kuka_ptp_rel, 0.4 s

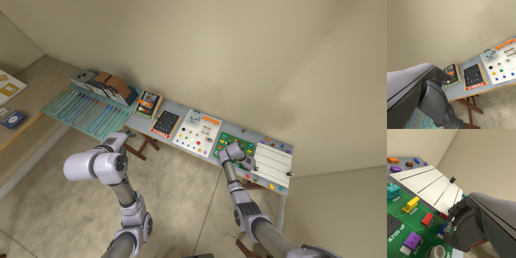R joints 7 -2 64 -38 -96 125, 353 -374 46, -7 -9 -99, -49 -86 12, 25, tips 15 29 124, 23 71 126, 5 66 124, -11 40 61, -27 38 56. L joints 8 -1 139 2 -106 -9, 428 264 373, 7 6 -100, -99 15 -5, 96, tips 15 12 123, 26 -105 124, 5 -106 125, -16 -106 122, -40 -102 103. Torso joints 738. Base. Head -6 64. Camera 221 -6 930, 43 -4 -90, -10 -100 0

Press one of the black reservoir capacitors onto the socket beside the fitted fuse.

R: PTP_REL {A1 -1.89, A2 0.60, A3 6.65, A4 0.54, A5 -3.06, A6 -2.98}
R: GRIP(23.3)
R: SET_index({index_x 0.0, index_y -4.4, index_z -0.1})
R: SET_middle({middle_x 0.0, middle_y -6.0, middle_z -0.5})
R: SET_ring({ring_x 0.4, ring_y 0.2, ring_z 2.8})
R: SET_little({little_x -0.8, little_y -1.0, little_z 0.9})
L: PTP_REL {A1 -0.03, A2 -0.13, A3 0.01, A4 -0.09, A5 0.00, A6 -0.08}
